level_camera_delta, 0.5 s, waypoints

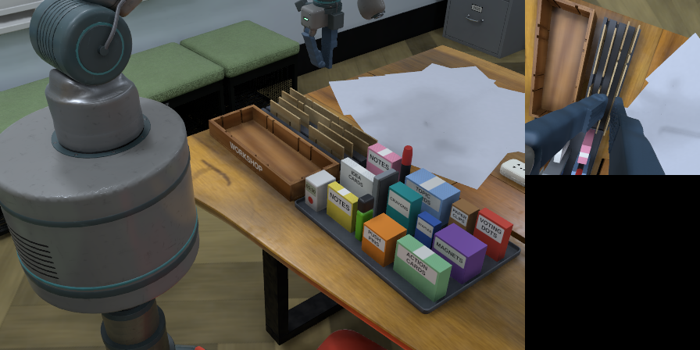R 132 592 1299, 0 100 1, 83 -1 56, 10. Base. Camera 1556, -2 58 82, 100 3 0

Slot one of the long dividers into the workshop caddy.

R500631498499500499501 B500500500
